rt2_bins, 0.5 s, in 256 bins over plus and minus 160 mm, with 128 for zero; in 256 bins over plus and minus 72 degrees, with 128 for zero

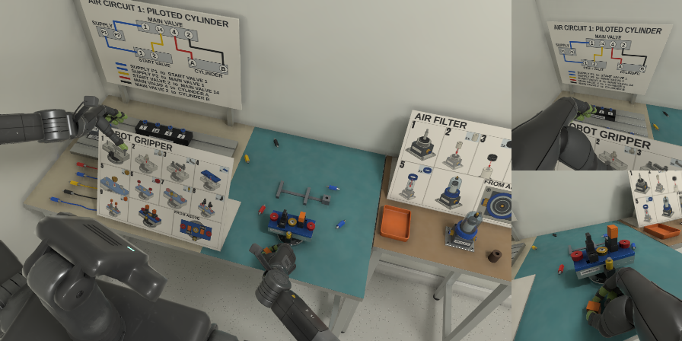R 457 -133 19, 38 55 -74, 82 -57 0, 3, tips 15 34 124, 16 60 125, 6 43 73, -10 40 65, -21 39 59. L 531 303 324, 29 -51 -81, -86 -50 0, 96, tips 15 12 123, 21 -106 124, 4 -106 125, -13 -107 122, -28 -104 102. Base. Camera -153 -277 1159, 61 18 -77, 29 -96 0

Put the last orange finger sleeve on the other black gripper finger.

0 128 128 141 128 128 128 255 128 129 128 128 127 128 128 128 125 128 128 125 128 128 125 128 128 128 128 128 128 0 128 128 128 128 128 128 128 128 128 128 128 128 128 128 128 128 128 128
